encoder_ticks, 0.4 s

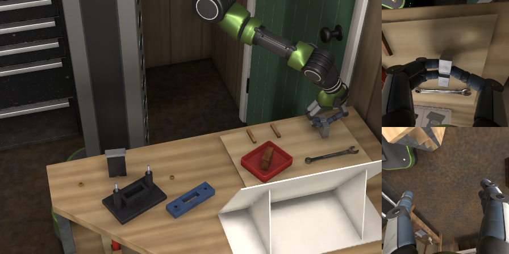R joints -2 55 20 1 -115 2, 661 -197 185, 0 0 -100, 100 0 0, 126, tips 0 -75 146, 12 74 147, -12 74 147. L joints 68 23 53 -25 -50 -132, 261 737 41, 2 -10 -100, -24 97 -10, 14, tips 0 15 128, 12 -16 130, -12 -16 130. Torso joints 828. Base. Camera 1667 448 1285, -74 -6 -67, -8 100 0
2026,2673,2274,2064,742,2072,126,0,-75,146,12,74,147,-12,74,147,2821,2309,2656,1758,1475,547,14,0,15,128,12,-16,130,-12,-16,130,828,0,0,2048

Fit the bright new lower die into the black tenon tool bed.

2026,2673,2273,2064,743,2071,126,0,-75,146,12,74,147,-12,74,147,2801,2247,2922,1808,1290,449,1,0,-2,117,12,-3,123,-12,-3,123,828,0,0,2048
